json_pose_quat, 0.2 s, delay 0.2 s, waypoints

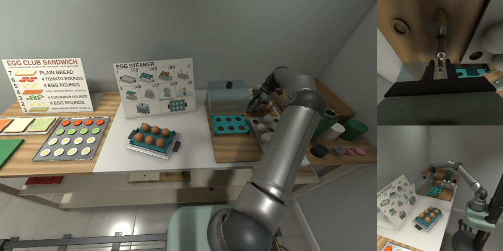R 631 -241 49, -5 40 -92, -99 -13 0, 28. Base. Head -2 49. Camera 10 147 626, 65 -3 -76, -4 -100 0
{"arm": {"position": [0.631, -0.241, 0.049], "rotation": [0.136, -0.735, 0.647, 0.154], "gripper": 0.028}, "base": [0.000, 0.000, 0.000], "head": [-0.042, 0.860]}

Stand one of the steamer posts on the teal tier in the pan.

{"arm": {"position": [0.631, -0.241, 0.050], "rotation": [0.136, -0.734, 0.648, 0.152], "gripper": 0.008}, "head": [-0.044, 0.860]}
